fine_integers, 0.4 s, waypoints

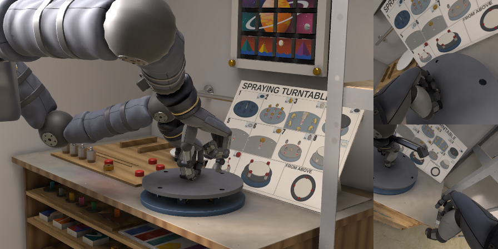R 451 -240 152, 0 0 -100, 99 17 0, 36, tips 15 12 124, 15 81 125, 6 44 74, -10 40 66, -21 39 59. L 552 22 51, 0 0 -100, -83 -56 0, 3, tips 18 -34 106, 19 -58 108, 7 -44 67, -10 -41 60, -22 -41 55. Base. Camera -93 -1274 461, 43 88 -18, 90 -44 1
45124,-23958,15245,20278,23992,-6,3579,1514,1169,12406,1469,8143,12489,620,4352,7404,-976,4040,6580,-2149,3890,5943,55238,2226,5074,27783,-14655,6,253,1784,-3356,10615,1873,-5828,10786,651,-4390,6697,-1010,-4121,6014,-2194,-4055,5476,0,0,0

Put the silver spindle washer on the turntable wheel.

45128,-23944,15240,20276,23993,-11,3603,1436,1183,12398,1472,8164,12490,621,4353,7415,-979,4042,6589,-2128,3891,5951,55167,2242,4785,27782,-14652,11,0,1779,-3510,10510,1922,-5534,10625,652,-4428,6631,-1019,-4119,6007,-2160,-4056,5494,-2,0,-3
